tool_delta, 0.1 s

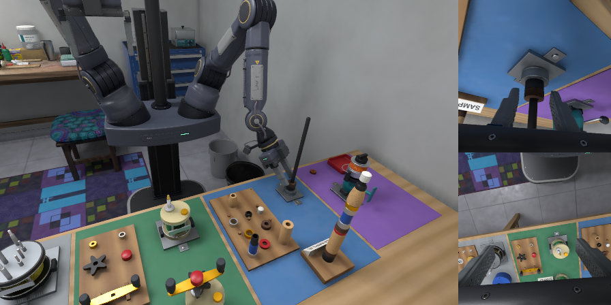R -290 142 622, 0 100 0, 93 0 35, 110. L 226 523 642, 54 76 -35, 54 0 84, 41. Base. Camera 583, 3 56 83, 100 -6 0

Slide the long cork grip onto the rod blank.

R500500500 L509480479501500501503 B500500500
